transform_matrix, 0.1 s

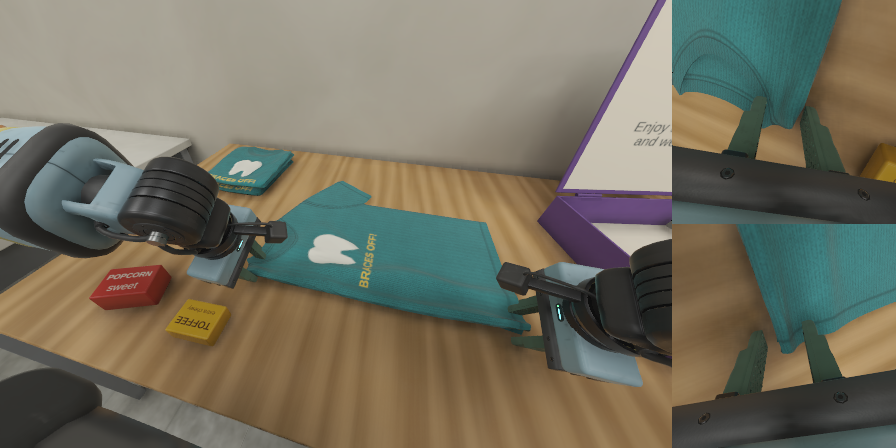R 453 -207 25, 35 1 -94, 94 0 35, 34. L 451 234 25, 34 1 -94, -94 -2 -34, 34. Base. Head 15 42. Camera 241 21 360, 72 19 -67, 26 -97 0
right matrix: -0.008 0.939 0.345 0.453 1.000 0.005 0.010 -0.207 0.008 0.345 -0.939 0.025; gripper: 0.034
left matrix: 0.023 -0.938 0.345 0.451 -1.000 -0.021 0.010 0.234 -0.002 -0.345 -0.939 0.025; gripper: 0.034
base: 0.000 0.000 0.000
head: 0.260 0.732

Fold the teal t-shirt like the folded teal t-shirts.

right matrix: -0.008 0.938 0.347 0.449 1.000 0.005 0.009 -0.207 0.007 0.347 -0.938 0.028; gripper: 0.045
left matrix: 0.023 -0.939 0.344 0.447 -1.000 -0.021 0.010 0.234 -0.002 -0.344 -0.939 0.028; gripper: 0.045
